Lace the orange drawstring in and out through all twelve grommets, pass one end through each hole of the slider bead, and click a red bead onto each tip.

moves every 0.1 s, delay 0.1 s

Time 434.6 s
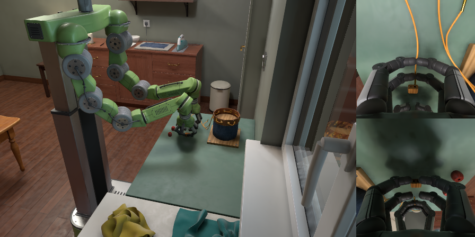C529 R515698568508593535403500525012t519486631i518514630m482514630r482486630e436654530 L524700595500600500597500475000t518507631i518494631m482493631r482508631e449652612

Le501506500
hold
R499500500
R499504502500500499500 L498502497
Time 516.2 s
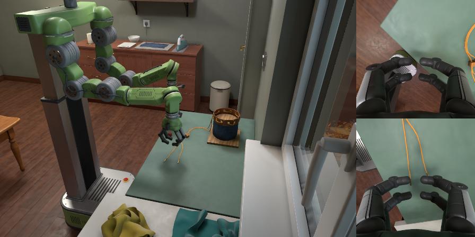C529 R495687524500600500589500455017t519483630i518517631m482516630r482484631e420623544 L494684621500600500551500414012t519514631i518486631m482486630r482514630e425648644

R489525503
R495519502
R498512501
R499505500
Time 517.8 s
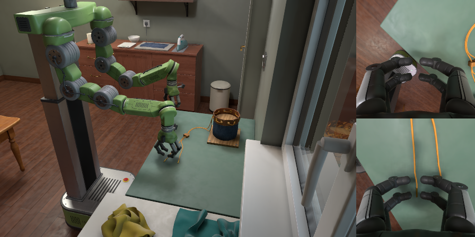C529 R490703524500600500589500454017t519483630i518517631m482516630r482484631e416632545 L494684621500600500551500414012t519514631i518486631m482486630r482514630e425648644

R499509500
R498508500
R499504500
hold
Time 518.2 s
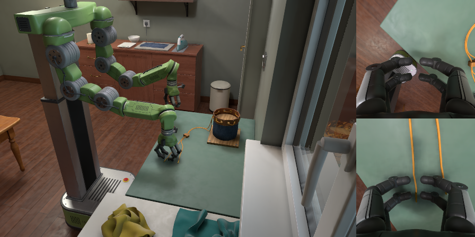C529 R491707524500600500589500455017t519483630i518517630m482516630r482484630e416634545 L494684621500600500551500414012t519514631i518486631m482486630r482514630e425648644

hold
hold
Rt500505500i500495500m500495500r500505500
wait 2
Rt500503500i500495500m500495500r500505500
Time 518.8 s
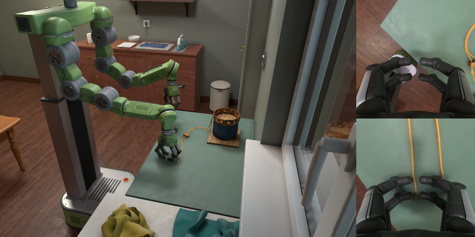C529 R491707524500600500589500455013t519486630i518514630m482514630r482486630e417634545 L494684621500600500551500414012t519514631i518486631m482486630r482514630e425648644

Ri500495500
Rt500503500m500496500r500504500
Rt500503500i500495500m500495500r500504500
Rt500504500r500504500
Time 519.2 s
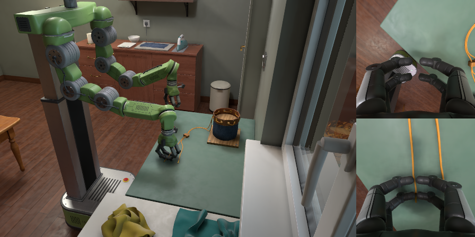C529 R491707524500600500589500455002t519490630i518508630m482509630r482492630e417634545 L494684621500600500551500414012t519514631i518486631m482486630r482514630e425648644

Rt500504500i500495500m500501500r500499500
R499501501t500504500i500495500m500501500
Rt500505500i500494500
Rt500501499i500497498m500497499r500503499
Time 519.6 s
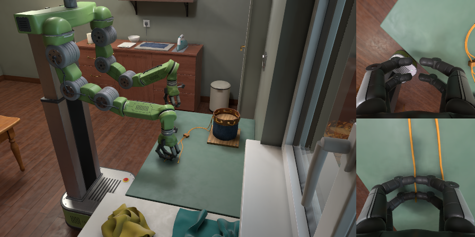C529 R491707524500600500589499455000t519493631i518506631m482508631r482492631e417634545 L494684621500600500551500414012t519514631i518486631m482486630r482514630e425648644

Rt500504497i500494496m500493497r500507498
Ri500493495r500507497
hold
hold
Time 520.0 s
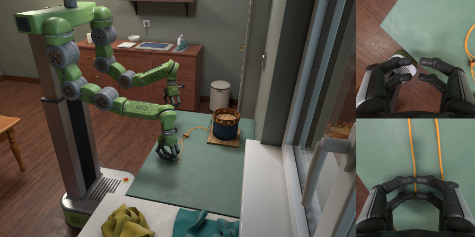C529 R491707524501600500589499455000t519493631i518506631m482507631r482492631e417634545 L494684621500600500551500414012t519514631i518486631m482486630r482514630e425648644

hold
hold
R499498500t500508495i500487492m500488493r500512493
R499495500t500509494i500486491m500487492r500513492
R499492500m500486491r500514491
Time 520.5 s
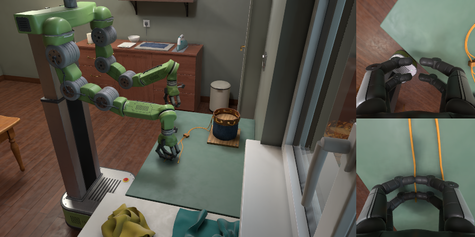C529 R491707524500600500589500455000t519493631i518505631m482507631r482492631e417634545 L494684621500600500551500414012t519514631i518486631m482486630r482514630e425648644

R499491501t500510493i500485490r500515491
R498490501i500485489m500485490r500515490
R499487500t500511492i500484488m500484489r500516489
R499486500i500483488m500483489r500517489
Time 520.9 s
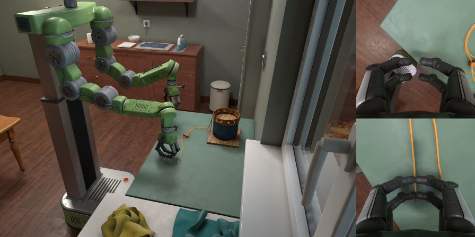C529 R490703524501600500589499455000t519493631i518505631m482507631r482492631e416633545 L494684621500600500551500414012t519514631i518486631m482486630r482514630e425648644

R499486500t500512491i500483487m500483488r500518488
R499490501i500482487m500482488
Rt500513491i500481486m500481487r500519487
Rt500513490i500480485m500480486r500520486
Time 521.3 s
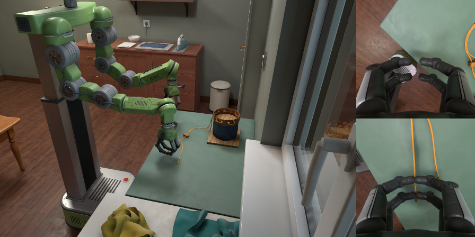C529 R491699524501600500589499455000t519493631i518505631m482507631r482492631e416631545 L494684621500600500551500414012t519514631i518486631m482486630r482514630e425648644

Rt500514489
Ri500479484m500479485r500521485
Rt500515489i500478483m500478484r500522484
R499499500500499500500t500515488m500478483r500523483 L500500499500499500500t500502500i500497500m500498500r500502500
R500498503499494499500t500516488i500477482m500477483 L504501495500494500500
R500498506497489497500i500476481m500476482r500524482 L508502488500488500500
R499497510495481494500t500517487i500476480m500476481r500525481 L514503481500481500500
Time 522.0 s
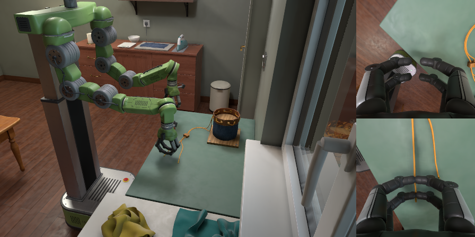C529 R491698524501600499590499457000t519493631i518505631m482507631r482492631e416631545 L495684620500600500554500416015t519516631i518484631m482484630r482515630e426648643

R499495513493475493500t500517486i500475479m500475480r500525480 L519505474500474499500
R499494516491470493500t500518486m500474479r500526479 L523506469500469499500
R500494518490468493500t500518485i500474477m500474478r500527478 L525506466499466499500
R499495518489467493500i500473477m500473478 L527506465499465499500
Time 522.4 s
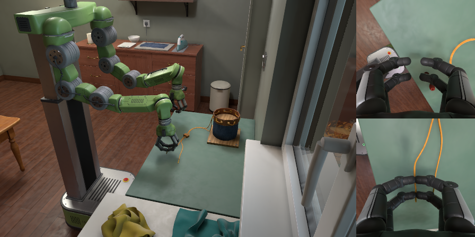C529 R491697528509599493598490484000t519493631i518505631m482507631r482492631e408636550 L501686612500600501575501434017t519516631i518483631m482484630r482516630e434645638

R500494518488467494500t500519484i500473476m500473477r500528477 L527507464499464499500
R500495517486467495500i500472475m500472476r500528476 L527507464499464499500
R500495517485467496500 L525506465499465498500
R499495518484468497500t500520484r500529476 L524505468500468498500
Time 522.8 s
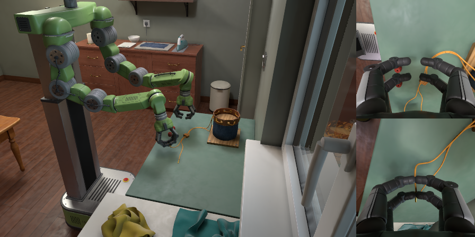C529 R492694536525595484591482538000t519494631i518505631m482507631r482492631e399641555 L514690595499600500599501484017t519516631i518483631m482484630r482516630e446637629

R499494519483468498500 L521505471499471499500
R499494518482469498500 L516503478499477499500
R500495518481469499500m500471475r500529475 L511502485499484498500
R500495518480470500500t500520483i500471474 L505500492499492498500
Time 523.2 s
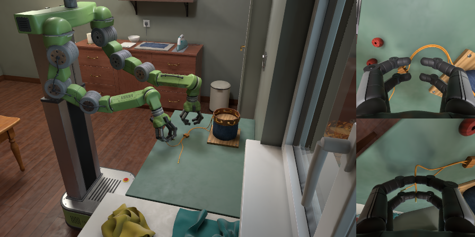C529 R492692543538589476564494577000t519494631i518505631m482507631r482492631e392645558 L523692584499600500597501525017t519516631i518483631m482484630r482516630e455626621

R500494518479471500500
R500494518479472501500
R499495518477472502500
R500495518476473502500
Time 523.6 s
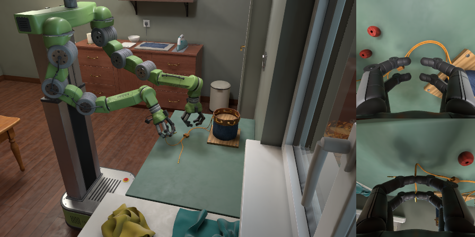C529 R493690550549582469527520594000t519494631i518505631m482507631r482492631e386648560 L525693582500600500595500531017t519516631i518483631m482484630r482516630e457624619

R500495518476473502500
R500495518475474503500
R500494518474475504500
R500495518473477504500
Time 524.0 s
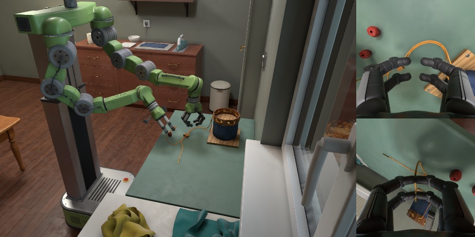C529 R493688556558573464494548588000t519494631i518505631m482507631r482492631e382650561 L525693582500600499595500531017t519516631i518483631m482484630r482516630e457624619

R500495517473478504500
R500495518472478505500
R500495518471479505500
R500495518470481505500
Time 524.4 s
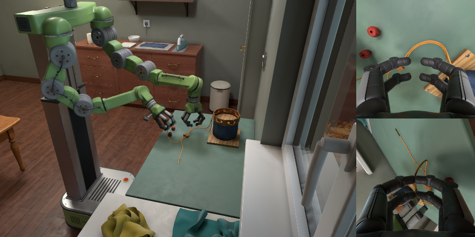C529 R494685564567561458463577551000t519494632i518505631m482507631r482492631e380651562 L525693582500600499595500531017t519516631i518483631m482484630r482516630e457624619

R500495517470482505500
R500495517469483506500
R500496517468484506500
R501495517468486506500
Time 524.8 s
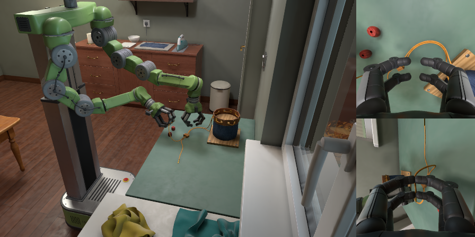C529 R495683571575547453448585503000t519494632i518505631m482507631r482492631e380652564 L525693582501600499595500531017t519516631i518483631m482484630r482516630e457624619

R500495517468487506500
R500495517467488506500
R500496517466489506500
R501495517466491506500
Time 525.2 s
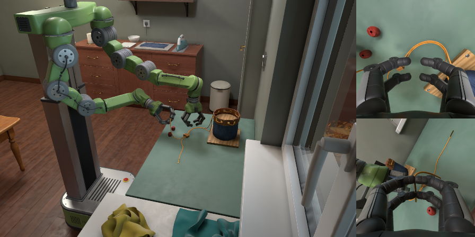C529 R495681577580534450445574461000t519494632i518505631m482507631r482492631e381653566 L525693582501600499595500531017t519516631i518483631m482484630r482516630e457624619

R500495517466493506500
R501495517465494506500
R500496517466496506500
R500497515469497506500
